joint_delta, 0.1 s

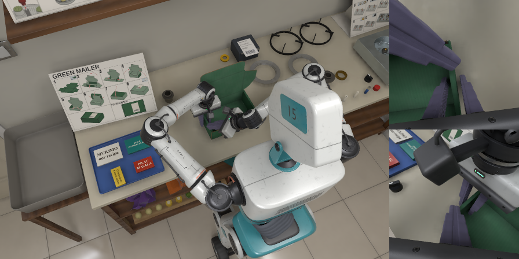R joints 97 13 -98 121 -128 68 78, 410 111 92, 50 44 -74, 66 -75 0, 0. L joints 107 27 -112 96 -76 74 -114, 471 112 35, 1 -1 -100, -3 100 -1, 26. Torso joints 328. Base. Camera -202 395 1280, 46 -16 -87, -36 -93 -2

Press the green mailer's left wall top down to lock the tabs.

R491495489487505495493500 L499499500496501502497502 T499 B500500500
